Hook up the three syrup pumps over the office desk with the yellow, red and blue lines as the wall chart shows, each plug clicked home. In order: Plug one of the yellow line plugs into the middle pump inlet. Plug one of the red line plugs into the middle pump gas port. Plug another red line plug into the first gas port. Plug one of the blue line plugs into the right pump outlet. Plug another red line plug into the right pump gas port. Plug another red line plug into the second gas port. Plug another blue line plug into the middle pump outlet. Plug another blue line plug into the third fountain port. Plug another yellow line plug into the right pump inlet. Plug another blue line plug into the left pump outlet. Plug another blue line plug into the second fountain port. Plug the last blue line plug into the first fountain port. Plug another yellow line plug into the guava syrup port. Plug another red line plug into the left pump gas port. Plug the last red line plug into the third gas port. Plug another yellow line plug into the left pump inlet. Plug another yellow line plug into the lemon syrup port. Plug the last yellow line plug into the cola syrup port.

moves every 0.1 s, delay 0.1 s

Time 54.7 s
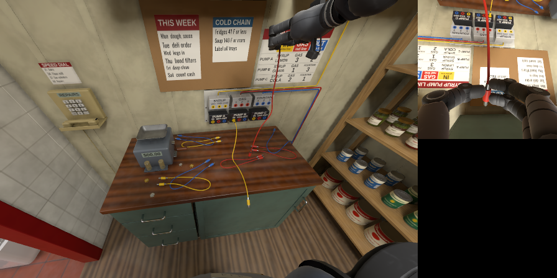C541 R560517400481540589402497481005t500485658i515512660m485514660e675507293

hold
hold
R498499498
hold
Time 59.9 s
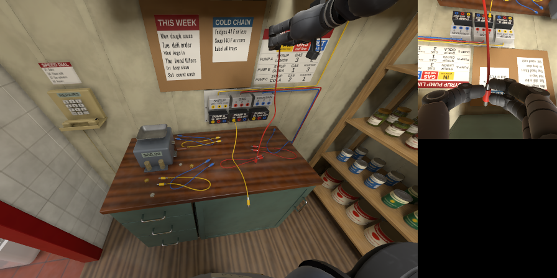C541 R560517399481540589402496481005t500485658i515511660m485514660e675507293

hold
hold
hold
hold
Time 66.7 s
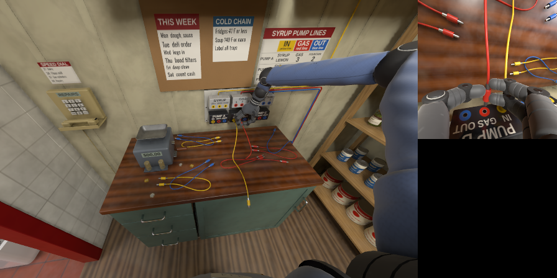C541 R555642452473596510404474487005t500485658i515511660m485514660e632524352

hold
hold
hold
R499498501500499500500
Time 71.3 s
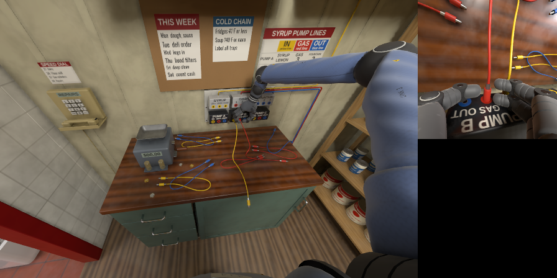C541 R555643462473596507405474483022t500477658i515521660m485522660e623525359

R504480492
R505472484500502500500
R506470475500505500500
R506468467500513499500e527487478
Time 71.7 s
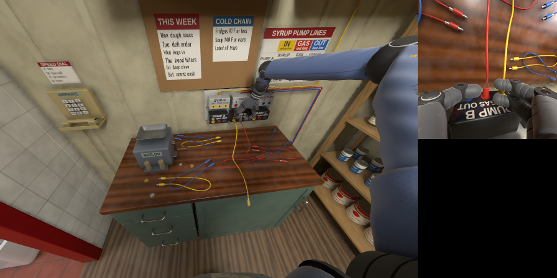C541 R557635457473596508405474485021t500478658i515521660m485522660e627522355

R505467462500522498500
R511473454499528497500
R520483448499532497500e536499468
R529497448498534497500e535503468
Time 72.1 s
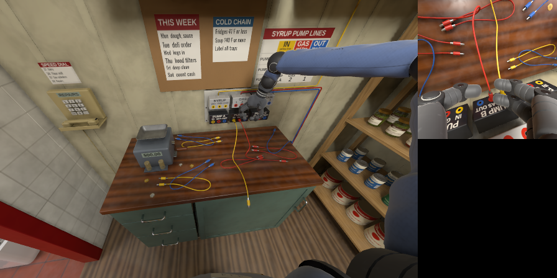C541 R561623440480597516404477519021t500478658i515521660m485522660e642517343

R536510451498535497500e531510472
R540521456497535497500e526514477
R541527460497535497500
R541530463496535497500
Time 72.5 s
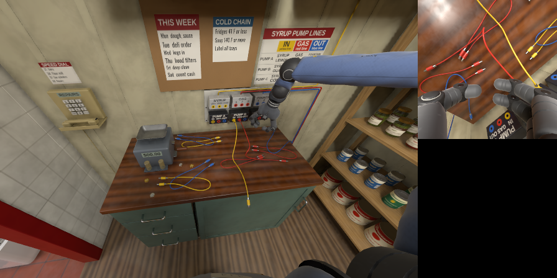C541 R578628420495598521426482565021t500478658i515521660m485522660e656519329

R540532464496535497500
R539535466496535497500e512516490
R538539468496535497500e509516493
R533541474496534498500e505517498
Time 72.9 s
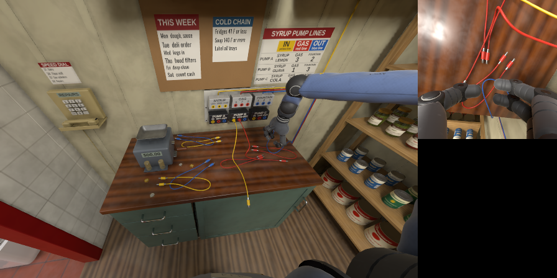C541 R598645404509599514475488596021t500478658i515521660m485522660e665529321

R527544480496531499500
R520539488497524499500
R512533493498516499500
R506526497499508499500
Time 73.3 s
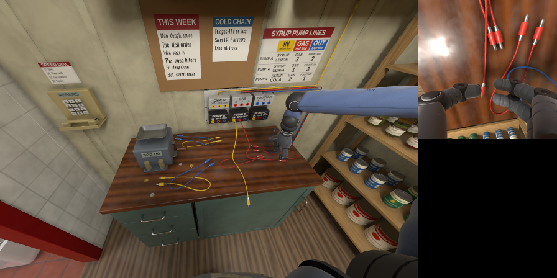C541 R607661398514599506509493599021t500478658i515521660m485522660e665534322

R503522498e498509505
R501513499e499506503
R500504498e501504500
R499499499e501502499
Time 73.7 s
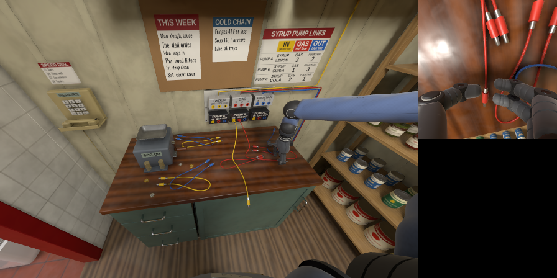C541 R609670397515599505514493599021t500478658i515521660m485522660e664539324

Re501501499
hold
hold
hold
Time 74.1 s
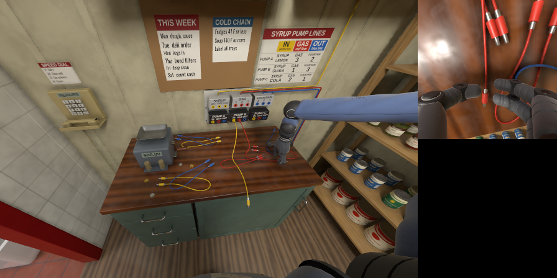C541 R608670398515599505514493599021t500478658i515521660m485522660e665539324

R499498500
hold
hold
R500498499
R501499499500501500500
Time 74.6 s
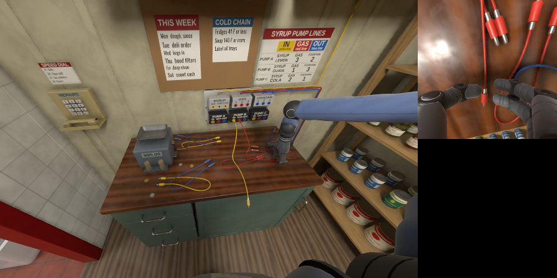C541 R608670398515599505513493599021t500478658i515521660m485522660e664538325

R503500498
R504501498
R504501498
R504501498
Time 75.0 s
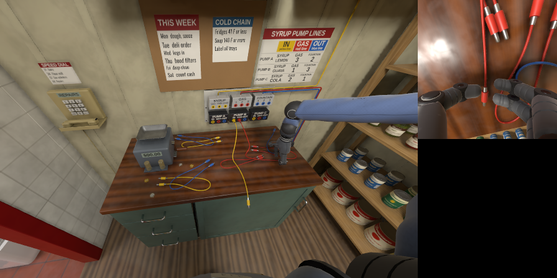C541 R610671398515599505514493599021t500478658i515521660m485522660e665539324

R504501498501501500500
R503501498
R503502498
R504503498
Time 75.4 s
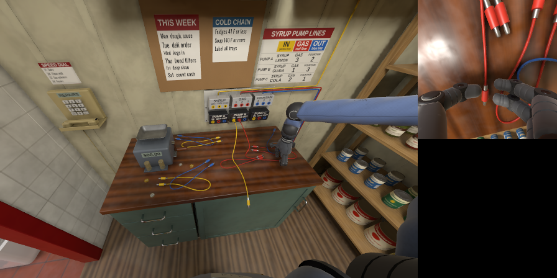C541 R612672397515599505515493599021t500478658i515521660m485522660e666540322

R504503498
R503502499
R502502499
R501502499500500500500
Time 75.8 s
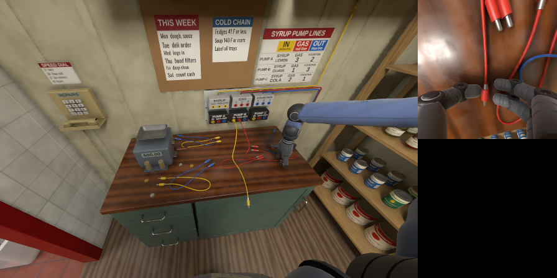C541 R614674397515599505515493599021t500478658i515521660m485522660e667541322

R499502499
R499502499
R499498499
Ri500499501
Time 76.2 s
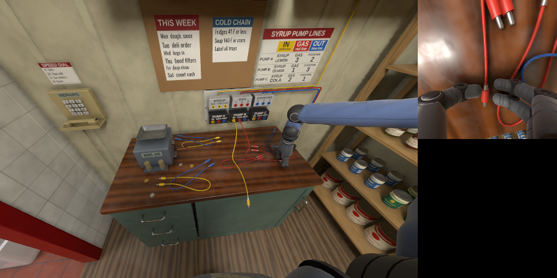C541 R614675397515599505515493599021t500478658i515521660m485522660e667542322

hold
hold
hold
hold
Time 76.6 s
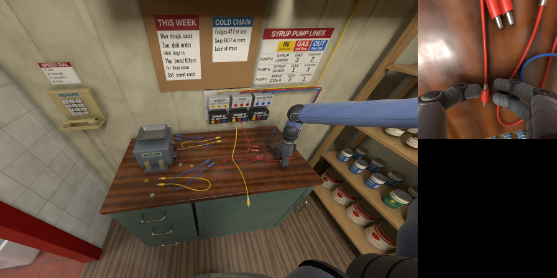C541 R614675397514599505515493599021t500478658i515521660m485522660e667542322

hold
hold
Rt500502500i500497500m500498500
Rt500505500i500495500m500495500
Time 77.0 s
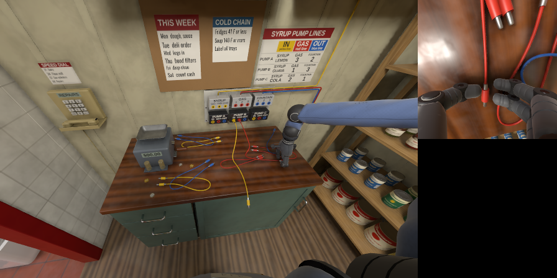C541 R614675397515599505515493599020t500478658i515520660m485521660e667542322

Ri500495500
Rt500504500i500495500m500495500
Rt500503500i500495500m500495500
Rt500503500i500495500m500495500
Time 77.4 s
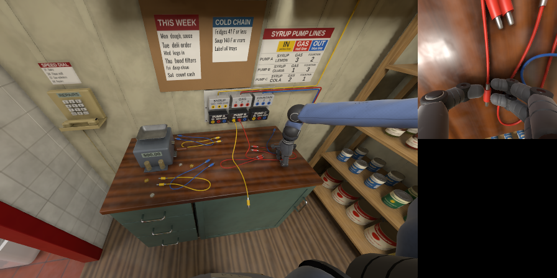C541 R614675397515599505515493599009t500483659i515514660m485516660e667542322

Rt500498500i500495500m500501500
Rt500504497i500497498m500497498
Rt500512493i500490495m500490495
Rt500519489i500486492m500484492
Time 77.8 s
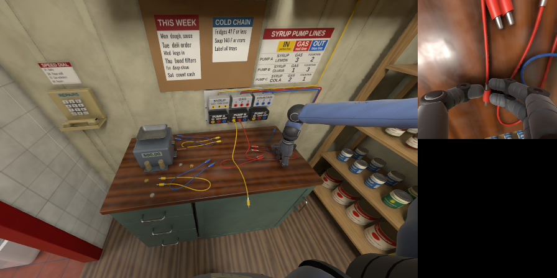C541 R614675397515599505515493599006t500484658i515511660m485514659e667542322

Ri500486492
R499489499t500518489i500486492m500484492
R498477499
R496467500500496500500i500485491
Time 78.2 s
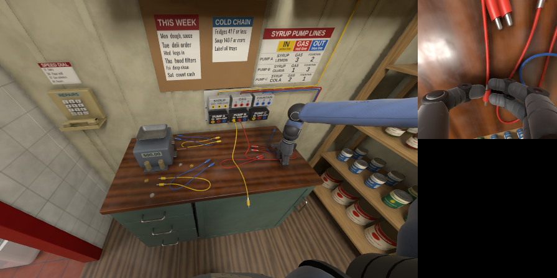C541 R614671397514599505515493599005t500485658i515511660m485514660e668540320

R494463501499490500500t500518488m500483491
R484458506499482500500e497484501
R473454512499474499500e490478509
R463454517498470499500e483475517
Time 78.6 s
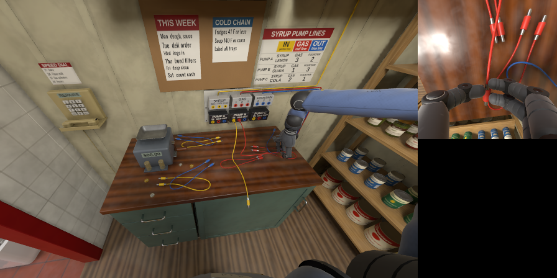C541 R607653401513599508489493599005t500485658i515511660m485514660e666533320

R457457520498468499500
R453461522498468499500
R451465523499469499500
R451467523499469499500e472479525
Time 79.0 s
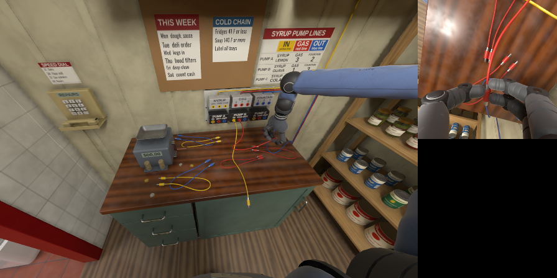C541 R588637410509599511444496583005t500485658i515511660m485514660e656523330

R451467523499468499500e470477524
R450465524499468499500e468478524
R450466524500469499500e467480523
R451468526500468499500e465481522
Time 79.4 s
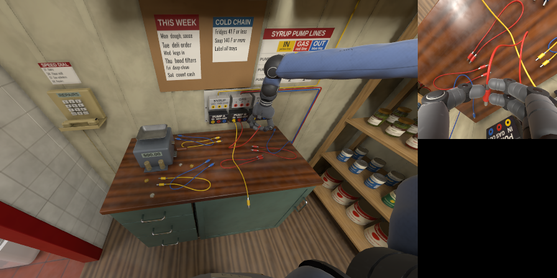C541 R569625420506599513415498553005t500485658i515511660m485514660e645515339

R452469529500468499500e463482522
R457474535500469499500e462486522
R463481540500470499500e461490523
R476491538500476500500e468497519
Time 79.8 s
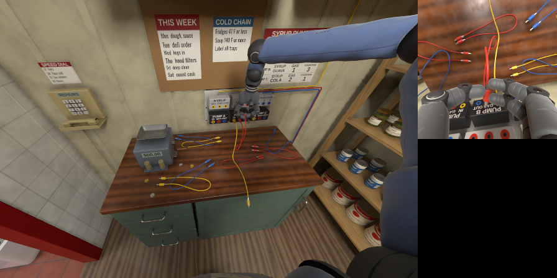C541 R550613435501599513400500508005t500485658i515511660m485514660e629506348

R488498533501483500500e477502515
R496501527501491500500e484505511
R497500522
R498499512
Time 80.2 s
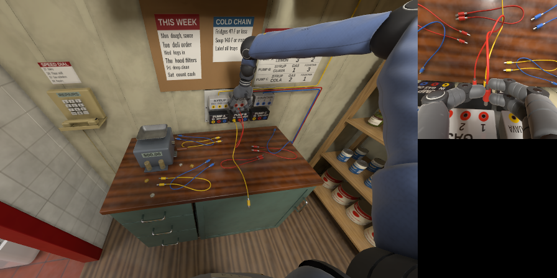C541 R545613449498599512401500486005t500485658i515511660m485514660e617504355

R499499504
R499498499
hold
R499498498501500500500
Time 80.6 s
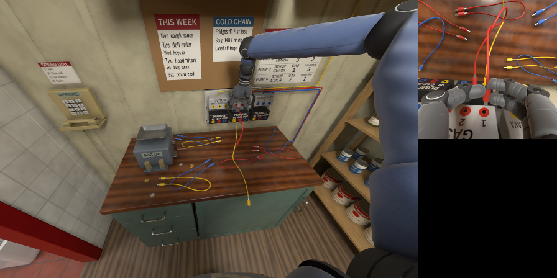C541 R545613451498599513401500486005t500485658i515511660m485514660e615505356

hold
R499499500
R499499502
R499499503
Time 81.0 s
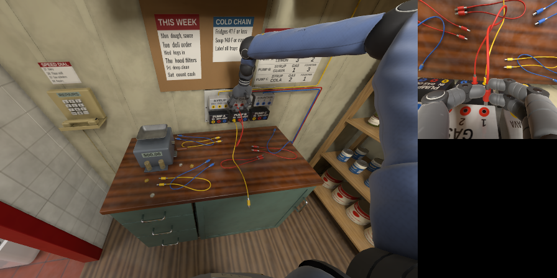C541 R545613452498599514401500486005t500485658i515511660m485514660e615505357

R499498503
R499498503
R499498504
R499498504
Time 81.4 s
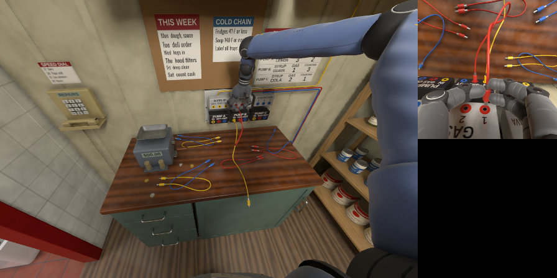C541 R545613454498599514401500486005t500485658i515511660m485514660e613506357

R499498504
R499499504
R499499503
R499498503
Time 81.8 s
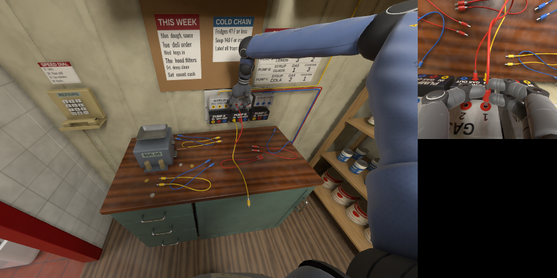C541 R545613456498599514401500486005t500485658i515511660m485514660e612506358

R498498504
R498498504
R498498503
R498498503
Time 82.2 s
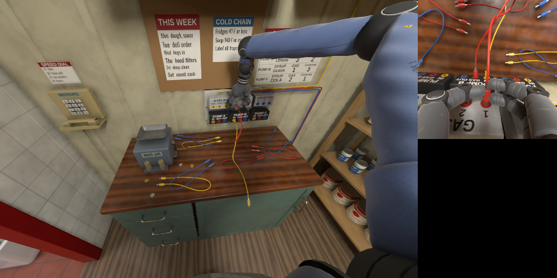C541 R545613458498599513401500486005t500485658i515511660m485514660e610506359

R498498504
R498498505
R498498505
R498498506500500500500
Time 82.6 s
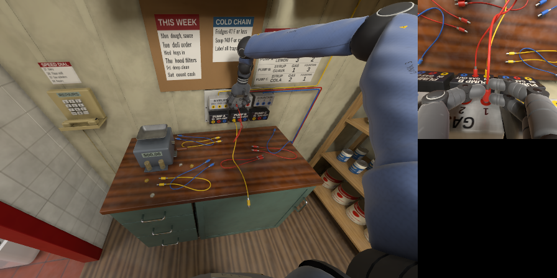C541 R544613460498599513401500486005t500485658i515511660m485514660e609507360

R498498507
R498498507
R498498502
R499498501
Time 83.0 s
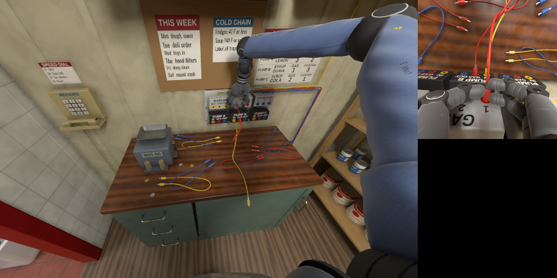C541 R544613461498599513401500486005t500485658i515511659m485514660e608507361

hold
hold
R499498499
hold
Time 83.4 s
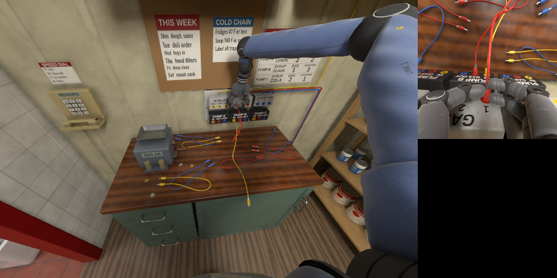C541 R544613461498599513401500486005t500485659i515511659m485514660e608507361

R499498499500500500500
hold
R499498498
hold
hold
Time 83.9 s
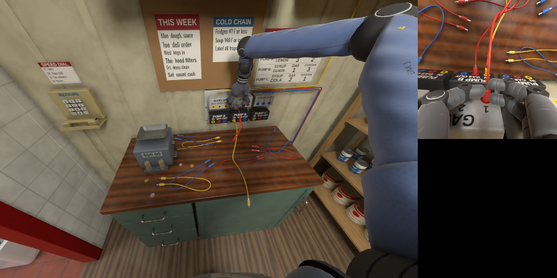C541 R544613460498599514401500486005t500485659i515511659m485514660e608507360

hold
Ri500485492
Rt500514491i500490494m500488493
Rt500503497i500501498m500498497
Rt500494500i500509500m500506499
Rt500492501i500510500m500507499
Rt500492501i500510501m500508500
Rt500496500i500504501m500506501
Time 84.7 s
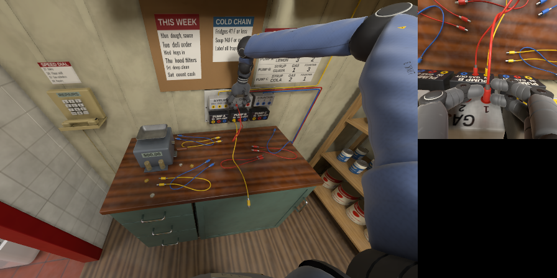C541 R544613460498599513401499486014t500481658i515517659m485517659e609507360

Rt500499500
R499497498t500501500
R500489493
R501480485m500499501
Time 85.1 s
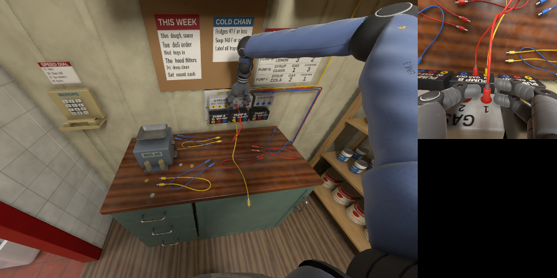C541 R544613460498599513401500486022t500477659i515521660m485523660e609506359

R503480468500502500500m500498500
R507486452500504500500e531493481
R521499450499506500500e539501478
R536512459499508501500e544511477
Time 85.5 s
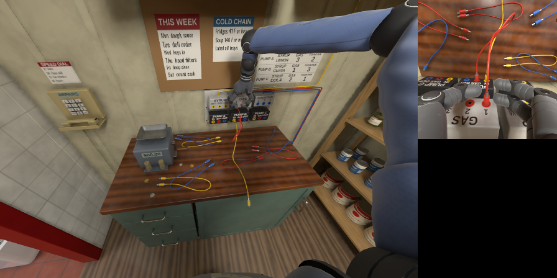C541 R548606445498599515401500490021t500478659i515521660m485522660e623503351

R549523478499509501500e542520480
R555528494499509501500e536522483
R556529504499509501500e529524487
R557529508499509501500e525524489
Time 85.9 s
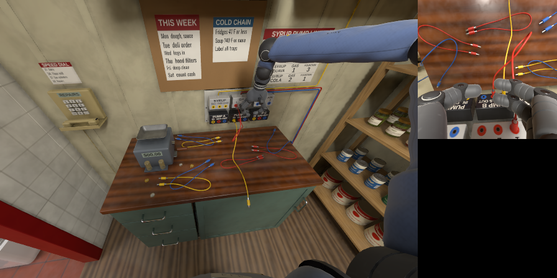C541 R569617438498599514400498503021t500478659i515521660m485521660e639511343

R556527510500508501500e522522490
R556526510501508500500e519521491
R556527510501509500500e517522492
R556528510501509501500e515522493
